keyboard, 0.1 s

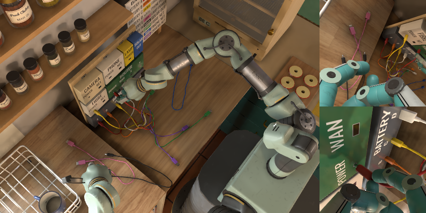R -140 1169 634, -63 77 9, 43 45 -78, 14, tips 0 27 99, 8 3 144, -8 4 145. L -198 1035 289, -28 77 58, -33 -64 69, 20, tips 0 -27 100, 12 -7 146, -11 -7 146. Base. Camera 1333, 2 89 45, 100 -2 0

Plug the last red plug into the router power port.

R> a2 r1 w3 x13 L> thumb 0 0 1
